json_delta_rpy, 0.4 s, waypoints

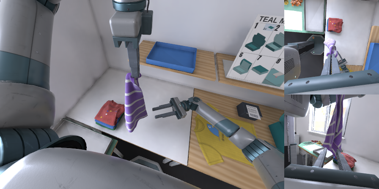R 431 37 1036, -53 85 -3, 85 53 0, 40. L 370 125 1377, 3 0 -100, 98 19 3, 3. Base. Head 18 52. Camera 127 23 1598, 58 19 -79, 31 -95 0

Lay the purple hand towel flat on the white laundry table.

{"right": {"position": {"x": -35.5, "y": 51.4, "z": 2.0}, "rotation": {"roll": -0.1, "pitch": -0.1, "yaw": 3.8}, "grip": 0.27}, "left": {"position": {"x": 0.0, "y": 0.3, "z": 0.1}, "rotation": {"roll": 0.0, "pitch": 0.0, "yaw": -0.1}, "grip": 0.00}}
